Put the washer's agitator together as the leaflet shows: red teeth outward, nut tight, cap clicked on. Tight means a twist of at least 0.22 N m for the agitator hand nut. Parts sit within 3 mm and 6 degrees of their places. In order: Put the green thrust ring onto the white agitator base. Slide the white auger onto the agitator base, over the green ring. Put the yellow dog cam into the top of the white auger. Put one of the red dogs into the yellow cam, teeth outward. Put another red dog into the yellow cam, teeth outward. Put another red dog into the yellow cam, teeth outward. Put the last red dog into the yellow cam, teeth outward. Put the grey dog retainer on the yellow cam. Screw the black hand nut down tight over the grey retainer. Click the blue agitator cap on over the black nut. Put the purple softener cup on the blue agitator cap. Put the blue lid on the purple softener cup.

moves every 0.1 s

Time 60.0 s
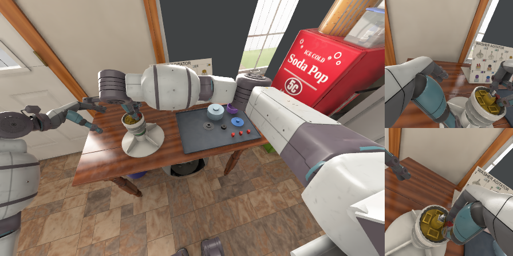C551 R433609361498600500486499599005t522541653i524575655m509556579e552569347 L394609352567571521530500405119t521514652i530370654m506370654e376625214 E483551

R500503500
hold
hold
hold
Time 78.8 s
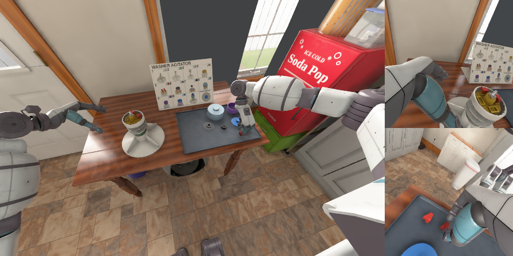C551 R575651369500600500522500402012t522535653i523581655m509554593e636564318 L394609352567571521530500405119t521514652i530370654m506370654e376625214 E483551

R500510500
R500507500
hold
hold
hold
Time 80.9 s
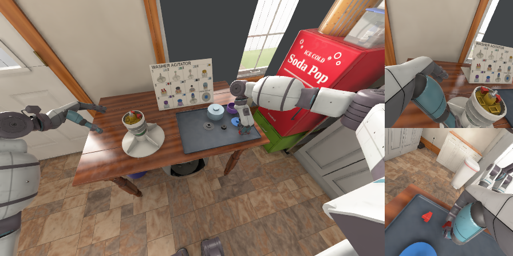C551 R573650369500600500520500402003t521541653i524576655m509554581e635564318 L394609352567571521530500405119t521514652i530370654m506370654e376625214 E483551

R471475497501510499500
R459474495500514499500
R453476495500516499500m500501499e487498512
R450478496500516500500e485498514
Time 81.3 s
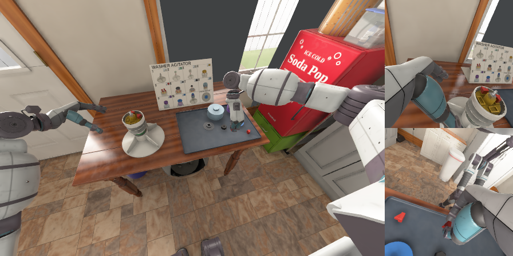C551 R556639367502600501499501400004t521541653i524576655m509555579e632563321 L394609352567571521530500405119t521514652i530370654m506370654e376625214 E483551

R449479495500516500500e484501513
R448480495500516500500e482503513
R448480495500516500500e481502513
R448482494500516500500e481502513
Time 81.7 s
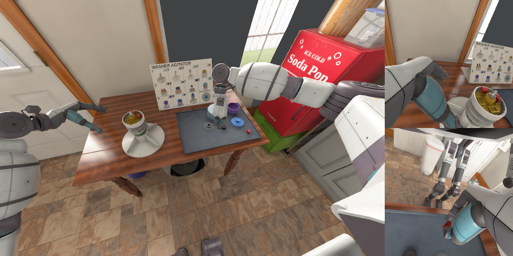C551 R534630364503600501476502403004t521541653i524576655m509556579e624564327 L394609352567571521530500405119t521514652i530370654m506370654e376625214 E483551

R448482494500516500500e480501513
R448482495500517500500e479501513
R447482495500517500500e478501513
R447484495500516500500e476502514
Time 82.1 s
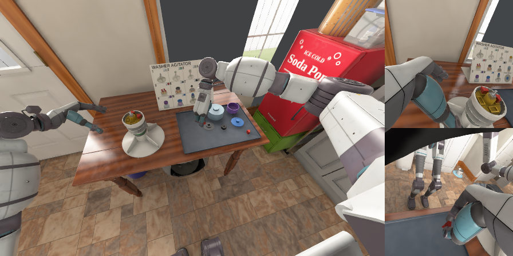C551 R511623362505600500453502412004t521541653i524576655m509556579e615564333 L394610352567571521530500405119t521514652i530370654m506370654e376625214 E483551

R447483495500516500500e477500513
R447484495500517500500e475499513
R447484495500516500500e474499512
R447485495500516500500e473499512
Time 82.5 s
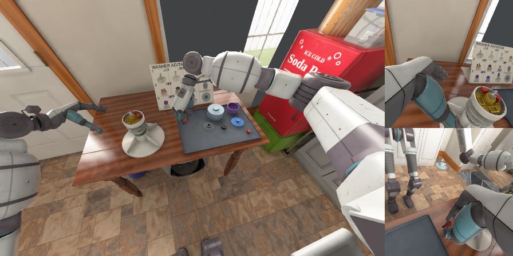C551 R492616359506600498436503423004t521541653i524576655m509556579e603564339 L394609352567571521530500405119t521514652i530370654m506370654e376625214 E483551

R446485495501517500500e472498512
R446486495501517500500e471497512
R446485495500516500500e469496512
R447486495500516500500e468495511
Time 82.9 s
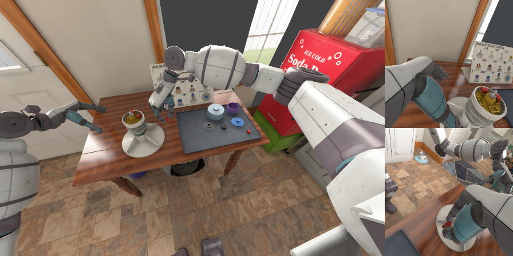C551 R466608356507600496418504443004t521541653i524576655m509556579e590562344 L394609352567571521530500405119t521514652i530370654m506370654e376625214 E483551

R446487495500516500500t503513496e467494510
R446487495500516501500e465493509
R446489495501517500500e464493508
R446492496501517500500e463493507
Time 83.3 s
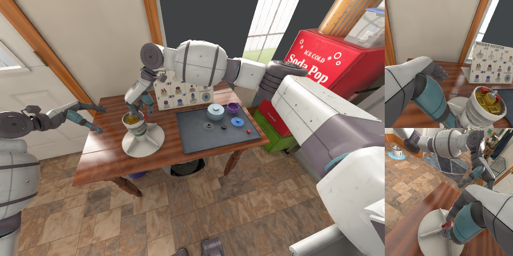C551 R443603354507600494406505465004t522541653i524576655m509556579e574559349 L394609352567571521530500405119t521514652i530370654m506370654e376625214 E483551

R448496495500516500500e463496505
R458503496500512501500e471498503
R474510498501508501500e483502501
R489512500
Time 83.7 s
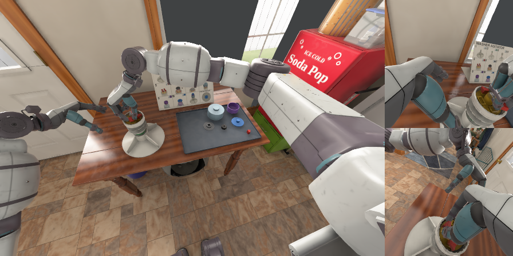C551 R429604352507599492402505479004t522541653i524576655m509556579e562558350 L394609352567571521530500405119t521514652i530370654m506370654e377625214 E483551

hold
R500501500
hold
hold
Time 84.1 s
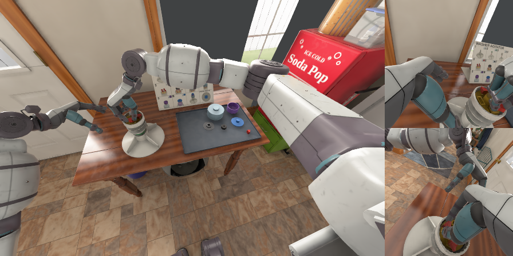C551 R428606352506600493402504480004t522541653i524576655m509556579e561559350 L394609352567571521530500405119t521514652i530370654m506370654e376625214 E483551

hold
R499501504495501498500
R499501506490501495500
R498502506488501492500
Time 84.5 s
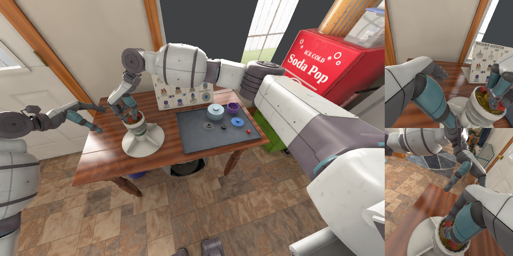C551 R428606353511598484402507480004t522541653i524576655m509556579e558559350 L394609352567571521530500405119t521514652i530370654m506370654e376625214 E483551

R497504504489501492500
R498505502494500494500
R500505501498500497500
R499503500
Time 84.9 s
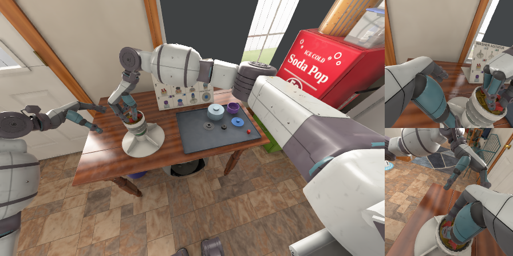C551 R427608354517595475403513480004t522541653i524576655m509556579e552560350 L394609352567571521530500405119t521514652i530370654m506370654e376625214 E483551

R498502499
R498501499500500501500
R498501499500500503500
R501502500499500508500
